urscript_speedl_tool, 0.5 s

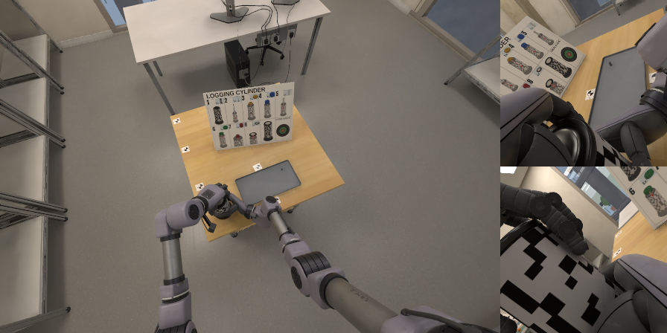R -152 831 183, -95 5 -30, -30 0 96, 46, tips 16 15 123, 23 78 124, 5 75 125, -14 79 121, -37 88 107. L -122 766 186, 0 100 0, -52 0 -85, 75, tips 15 0 124, 24 -88 126, 5 -92 125, -15 -90 122, -37 -90 109. Base. Head -11 66. Camera 1802, 0 91 41, 100 0 0

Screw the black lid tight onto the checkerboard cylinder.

speedl(in_tool([-0.003, 0.001, 0.001, 0.00, 0.00, 0.00]), a=5) # right
rq_move(173) # right
set_thumb([0.008, 0.002, -0.002]) # right
set_index([-0.004, -0.003, -0.001]) # right
set_middle([-0.002, 0.006, 0.003]) # right
set_ring([0.000, 0.006, 0.002]) # right
set_little([0.024, -0.014, 0.004]) # right
speedl(in_tool([0.008, 0.007, 0.037, -0.02, 0.01, 0.00]), a=5) # left
rq_move(56) # left
set_thumb([0.000, 0.000, 0.000]) # left
set_index([0.000, 0.000, 0.000]) # left
set_middle([0.000, 0.000, 0.000]) # left
set_ring([0.000, 0.000, 0.000]) # left
set_little([0.002, 0.008, 0.002]) # left
set_base([0.000, 0.000, 0.000])
set_head([0.00, 0.00])
